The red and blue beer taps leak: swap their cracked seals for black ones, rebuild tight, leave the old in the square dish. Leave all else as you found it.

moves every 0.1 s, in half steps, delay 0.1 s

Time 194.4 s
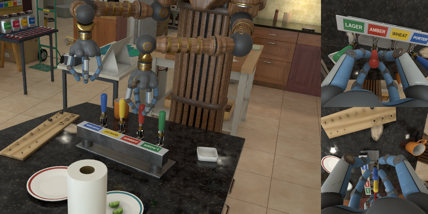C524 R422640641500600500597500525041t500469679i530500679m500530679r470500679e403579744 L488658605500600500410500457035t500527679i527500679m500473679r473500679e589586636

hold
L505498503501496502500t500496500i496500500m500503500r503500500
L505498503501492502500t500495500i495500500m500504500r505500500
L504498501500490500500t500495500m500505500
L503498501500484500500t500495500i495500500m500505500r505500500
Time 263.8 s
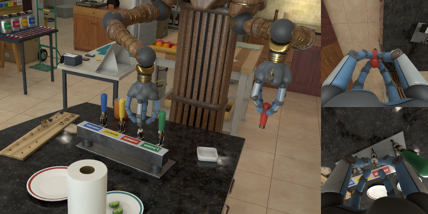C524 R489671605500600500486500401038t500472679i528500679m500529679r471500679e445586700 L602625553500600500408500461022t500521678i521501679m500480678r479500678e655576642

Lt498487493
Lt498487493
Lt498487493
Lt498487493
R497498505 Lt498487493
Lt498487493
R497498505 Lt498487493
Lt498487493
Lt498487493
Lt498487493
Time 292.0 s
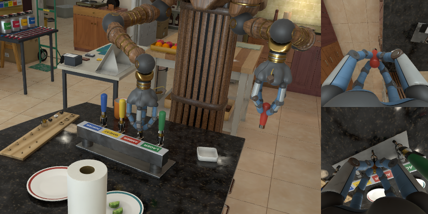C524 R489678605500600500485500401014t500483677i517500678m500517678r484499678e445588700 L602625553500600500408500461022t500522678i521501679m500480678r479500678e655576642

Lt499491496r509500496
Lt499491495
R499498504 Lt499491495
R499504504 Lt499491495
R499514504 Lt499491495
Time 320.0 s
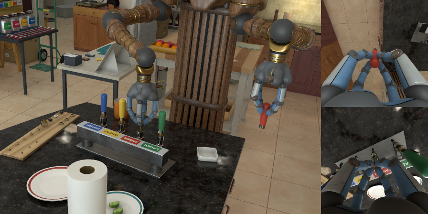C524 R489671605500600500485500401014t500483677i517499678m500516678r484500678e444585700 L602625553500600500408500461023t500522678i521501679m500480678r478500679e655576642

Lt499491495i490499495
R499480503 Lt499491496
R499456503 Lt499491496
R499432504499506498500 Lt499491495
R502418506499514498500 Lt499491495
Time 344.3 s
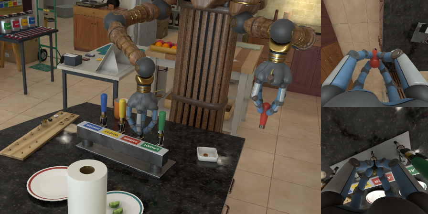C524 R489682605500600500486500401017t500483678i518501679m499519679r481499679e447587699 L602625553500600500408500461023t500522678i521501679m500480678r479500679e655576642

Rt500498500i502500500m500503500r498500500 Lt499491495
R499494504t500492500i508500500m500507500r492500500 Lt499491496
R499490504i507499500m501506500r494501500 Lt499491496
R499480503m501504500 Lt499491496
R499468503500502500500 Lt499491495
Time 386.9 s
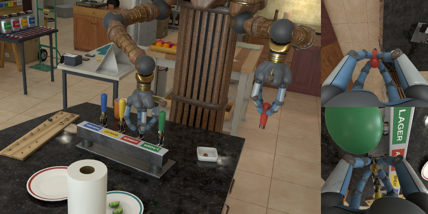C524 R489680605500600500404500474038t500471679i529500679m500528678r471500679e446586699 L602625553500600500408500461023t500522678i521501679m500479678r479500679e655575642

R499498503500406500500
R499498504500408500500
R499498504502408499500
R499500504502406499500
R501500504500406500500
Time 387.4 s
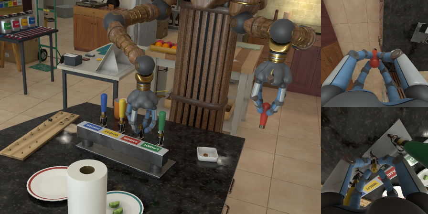C524 R489680605500600500461500408038t500471679i529500679m500528678r471500679e446587699 L602625553500600500408500461023t500522678i521501679m500479678r479500679e655575642

R499498503500406500500
R499498503500416500500
R499498504500450500500
R499498504
hold
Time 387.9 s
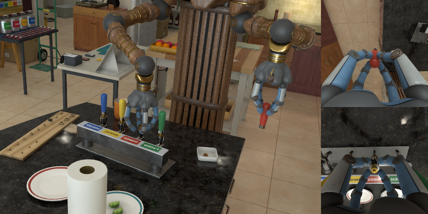C524 R489680605500600500527500404038t500471679i529500679m500528678r471500679e446587699 L602625553500600500408500461023t500522678i521501679m500479678r479500679e655575642

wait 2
Lt499491495
Lt499491495
Lt499491495
R499500503 Lt499491495
Lt499491495
Lt499491495
Rr501500500 Lt499491495
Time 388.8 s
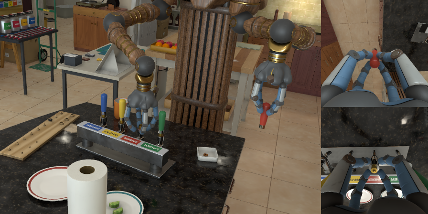C524 R489680605500600500526500404038t500471679i529500679m500528678r471500679e446588699 L602625553500600500408500461023t500522678i521501679m500479678r479500679e655575642

R497496505498502501500t500505500i495500500m500496500r505500500 Lt499491495
R497496505498504501500 Lt499491496
R499498504500508500500t500505500i495500500m500496500r505500500 Lt499491496
R501498504500512500500t500505500i495500500m500496500r505500500 Lt499491495
R501498502500524500500t500499500i500501500m500498500r501500500 Lt499491495
R499500503500540500500t500504497i493501496m500494497r507500496 Lt499491495
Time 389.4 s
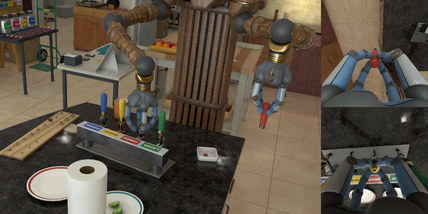C524 R489680605500600500521500402029t500476679i524500679m500525679r476500680e446587699 L602625553500600500408500461023t500522678i521501679m500479678r479500679e655575642

R499500504500560500500t500509494i486501492m500488493r514499492 Lt499491495
R499500504497580499500t500513493i482501490m500484491r518499490 Lt499491495
R499498504497590499500 Lt499491495
R499496504500594500500t500511495 Lt499491496
R499496503500594500500m499485492 Lt499491496
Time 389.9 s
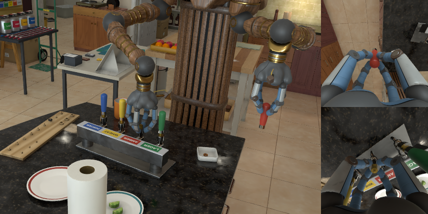C524 R489681605500600499459499409026t500478678i523499678m500523678r478501678e446587699 L602625553500600500408500461023t500522678i521501679m500479678r479500679e655575642

R499496503500594500500 Lt499491495
R499498503498594501500 Lt499491495
R499498503498594501500 Lt499491495
R499496504497594499500 Lt499491495
R499498503497594499500 Lt499491495
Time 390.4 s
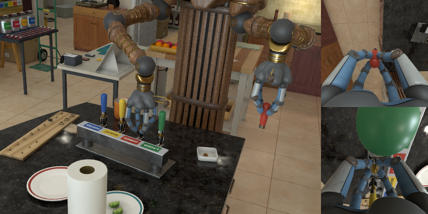C524 R489681605499600500403499475025t500478678i523499678m500523678r478501678e446586699 L602625553500600500408500461023t500522678i521501679m500479678r479500679e655575642

R499498503500594500500m498485492r516497491 Lt499491495
R499498504500594500500 Lt499491496
R499498504498594501500 Lt499491496
R499498504498594501500 Lt499491495
R499498504500594500500 Lt499491495
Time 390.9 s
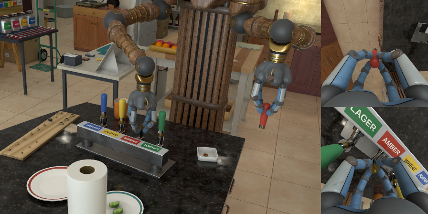C524 R489681605500600500421500561025t500478678i523499678m500523678r478501678e446585699 L602625553500600500408500461023t500522678i521501679m500479678r479500679e655575642

R499498504500594500500 Lt499491495
R499498504500594500500 Lt499491495
R499498504500592500500 Lt499491495
R499498504498592501500 Lt499491495
R499498504498594501500 Lt499491496
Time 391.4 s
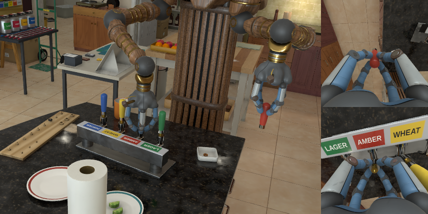C524 R489681605500600500498500600025t500478678i523499678m500523678r478501678e447584699 L602625553500600500408500461023t500522678i521501679m500479678r479500679e655575642

R499498504500594500500 Lt499491496
R499498504500594500500e514512491 Lt499491495
R499498504500594500500 Lt499491495
R499498504499594498500 Lt499491495
R499498504499594498500 Lt499491495
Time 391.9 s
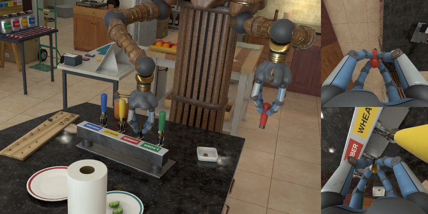C524 R489681605500600500578500563025t500478678i523499678m500523678r478500678e447583698 L602625553500600500408500461023t500522678i521501679m500479678r479500679e655575642

R499498504500594500500 Lt499491495
R499498504500594500500 Lt499491495
R501498504500594500500 Lt499491496
R501498504500594500500e518492490 Lt499491496
R501498504500592500500e527464485 Lt499491496e486500496
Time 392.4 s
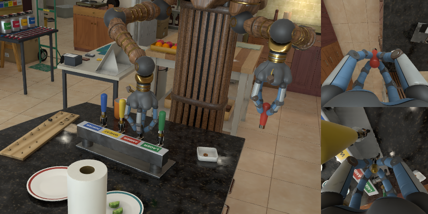C524 R489681605500600500598500478025t500478678i523499678m500523677r477500678e447582698 L602625553500600500408500461023t500522678i521501679m500479678r479500679e655575642

R499498503500564500500i484502492m498485493r516497492e529466486 Lt499491495
R499498503500526500500 Lt499491495i490499495
Lt499491495
R499498503499500498500 Lt499491495
Rt500510495i486501493m498487493r515497492 Lt499491495
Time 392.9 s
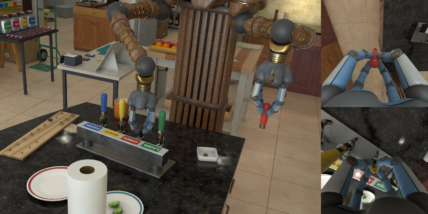C524 R489681605499600500577501436025t500477678i522500678m499523678r477500678e450575697 L602625553500600500408500461023t500522678i521501679m500479678r479500679e655575642

R499498504498498501500t500505498i493501497m499494497r507499497 Lt499491495
R499498504498494501500t500499500i500500499m500501500r499500500 Lt499491495
R499498503500490500500t500499500i501500500 Lt499491495
R499500503500488500500t500498500i502500500m500501500r499500500 Lt499491496
R499500503500476500500t500498500i502500500m500502500r498500500 Lt499491496
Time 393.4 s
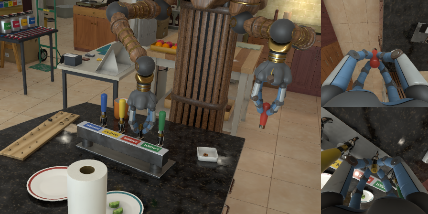C524 R489681605500600500579500439029t500476679i524500678m499524678r475500679e450575697 L602625553500600500408500461023t500522678i521501679m500479678r479500679e655575642

R499500504500458500500t500497500i503500500m500503500r497500500 Lt499491496
R499500504500438500500e499536498 Lt499491495
R499498504500418500500e492560502 Lt499491495e486502494
R497498505500410500500t500499500i501500500m501501500r499500500 Lt499491495
R499498504500408500500t500499500i501500500m501501500r499500500 Lt499491495
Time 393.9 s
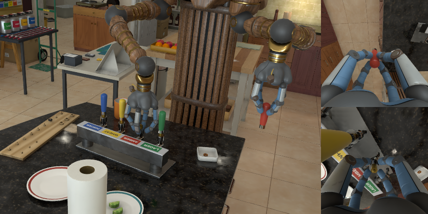C524 R489681605500600500599500483035t500472679i527500678m499527678r473500679e448581698 L602625553500600500408500461023t500522678i521501679m500479678r479500679e655575642

R499496503500406500500i501500500 Lt499491495
R499498504500406500500m500501500 Lt499491495
R499498503500406500500 Lt499491496
R499498503500406500500 Lt499491496
R499498504500406500500 Lt499491496
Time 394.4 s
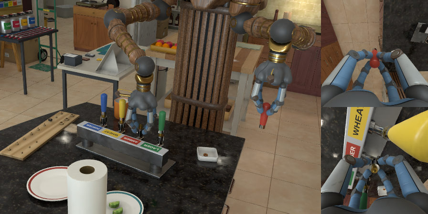C524 R489681605500600500574500567037t500472679i528500679m500528678r472500679e447583698 L602625553500600500408500461023t500522678i521501679m500479678r479500679e655575642

R499498504498406501500 Lt499491495
R499498504498406501500 Lt499491495
R499498504500406500500 Lt499491495
R499498504500406500500 Lt499491495
R499498503500408500500 Lt499491495
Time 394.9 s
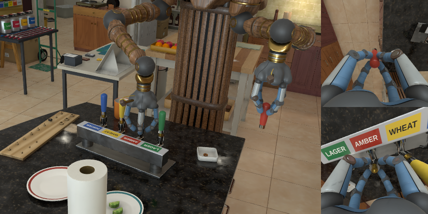C524 R489681605500600500493500600037t500472679i528500679m500528678r472500679e446585699 L602625553500600500408500461023t500522678i521501679m500479678r479500679e655575642

R499498503500408500500 Lt499491495
R499498504500406500500 Lt499491496
R499498504500406500500 Lt499491496
R499496503500406500500 Lt499491496
R499496503500406500500 Lt499491495
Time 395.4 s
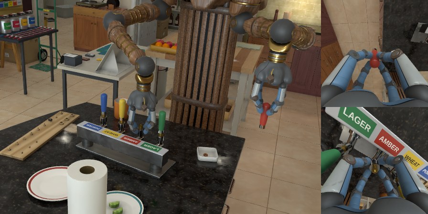C524 R489681605500600500418500557037t500472679i528500679m500528678r472500679e446586699 L602625553500600500408500461023t500522679i521501679m500479678r479500679e655575642

R499498503500406500500 Lt499491495
R499498504500406500500 Lt499491495i491499496
R499498504500406500500 Lt499491495
R499498504500408500500 Lt499491495
R499498504500408500500 Lt499491495
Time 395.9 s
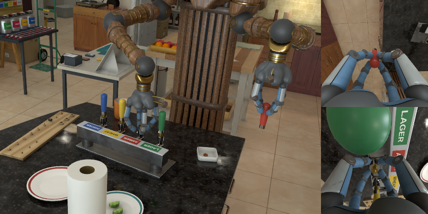C524 R489681605500600500405500470037t500472679i528500679m500528678r472500679e446587699 L602625553500600500408500461023t500522678i521501679m500479678r479500679e655575642

R499498503500406500500 Lt499491495
R499498503500406500500 Lt499491495
R499498504501406502500 Lt499491495
R499498504501406502500 Lt499491495
R501498504500406500500 Lt499491495
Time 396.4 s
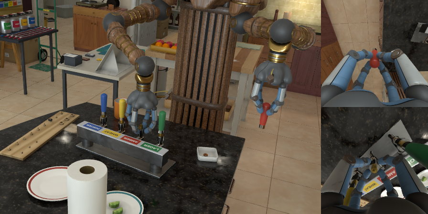C524 R489681605500600499464499407037t500472679i528500679m500528678r472500679e446587699 L602625553500600500408500461023t500522678i521501679m500479678r479500679e655575642

R499498504500410500500 Lt499491496
R499498503500440500500 Lt499491496
R499498503500476500500 Lt499491495
Lt499491495
Lt499491495
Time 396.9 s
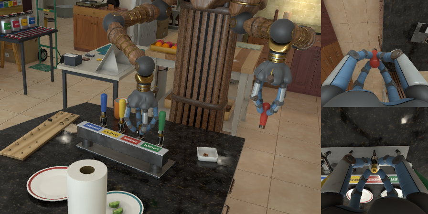C524 R489681605500600499527500404037t500472679i528500679m500528678r472500679e446588699 L602625553500600500408500461023t500522678i521501679m500479678r479500679e655575642

Rt500501500i499500500r501500500 Lt499491495
R499498504500504500500t500505500i496500500m500496500r505500500 Lt499491495
R499498504500506500500 Lt499491495
R499498503500510500500t500505500i496500500r505500500 Lt499491496
R499498503500514500500t500505500i495500500m500496500r502500500 Lt499491496
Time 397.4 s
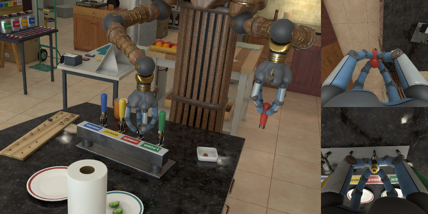C524 R489681605500600500525500403031t500475679i526500679m500526678r475500679e446588699 L602625553500600500408500461023t500522678i521501679m500479678r479500679e655575642

R499498504500526500500t500500499i498500501m500496501r500501500 Lt499491495
R499498504500542500500t500502499i498500499m500499500r504500499 Lt499491495
R499498503500564500500t500507496i491500495m500492495r511499495 Lt499491495
R499500503500584500500t500512494i485501491m499486491r517499491 Lt499491495
R499498504497592499500t500513494i483501491m499483491r519499490 Lt499491495
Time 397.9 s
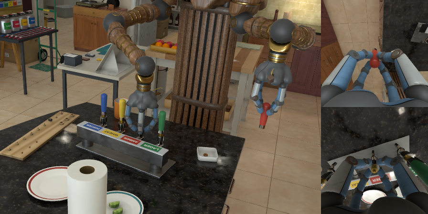C524 R489681605500600500490500400028t500477679i524499679m501524679r476501679e446588699 L602625553500600500408500461023t500522678i521501679m500479678r479500679e655575642

R499496504497594499500m499485492 Lt499491495
R499496503500594500500r517498491 Lt499491496
R499496503500594500500 Lt499491496
R499496503498594501500i484502491 Lt499491496
R499498503498594501500 Lt499491495
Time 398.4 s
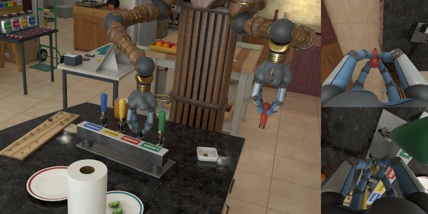C524 R489681605500600500416500446025t500478679i523499678m501523678r478501679e446587699 L602625553500600500408500461023t500522678i521501679m500479678r479500679e655575642

R499498503498594501500 Lt499491495
R499496503498594501500 Lt499491495
R499496504500594500500 Lt499491495
R499498504499594498500t500511494m498484492r517497491 Lt499491495i490499495
R499498504498594501500 Lt499491495
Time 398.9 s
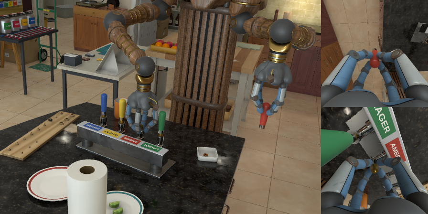C524 R489681605500600500405500532025t500478679i523500678m501523678r478501678e447586699 L602625553500600500408500461023t500522678i521501679m500479678r479500679e655575642

R499496504498594501500 Lt499491495
R499498504500594500500 Lt499491496
R499498504500594500500 Lt499491496
R499498504500594500500 Lt499491496
R499498504498594501500 Lt499491495
